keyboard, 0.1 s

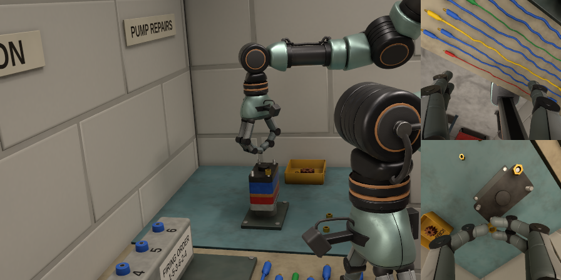R 95 367 1207, 1 100 -1, -83 0 -55, 3, tips 0 -12 129, 12 8 130, -12 8 130. L 158 358 486, 0 100 0, -18 0 98, 126, tips 0 75 145, 12 -74 147, -12 -74 147. Base. Camera 521, -2 26 97, 100 8 0

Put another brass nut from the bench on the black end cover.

R> a1 f5 x2
